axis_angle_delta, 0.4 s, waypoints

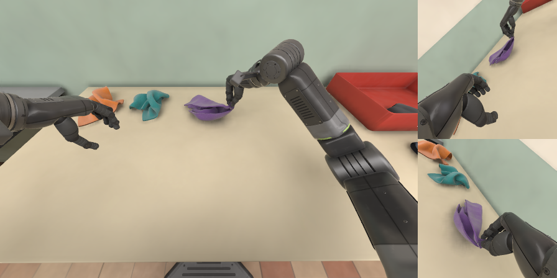R 651 -83 98, 13 7 -99, 86 49 15, 0, tips 15 37 125, 21 52 126, 4 50 125, -13 47 122, -28 49 109. L 448 268 138, 15 -8 -98, -89 42 -17, 51, tips 15 -14 124, 21 -79 125, 4 -79 125, -12 -80 122, -27 -82 109. Base. Head 0 34. Camera 207 1 397, 66 0 -75, 0 -100 0

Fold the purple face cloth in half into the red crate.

right position: -4.8 -5.1 1.2; rotation: 0.18 -0.41 -0.89 4.2; thumb: 0.4 3.6 -1.9; index: -0.3 -2.1 -1.0; middle: 0.0 -0.9 -0.4; ring: 0.0 0.0 0.0; little: 0.1 0.0 0.0
left position: 0.0 0.0 0.0; rotation: 0.83 0.52 0.19 0.1; thumb: 0.0 0.0 0.0; index: 0.0 0.1 0.0; ring: 0.0 0.0 0.0
base: 0.0 0.0 0.0
head: -0.1 0.0
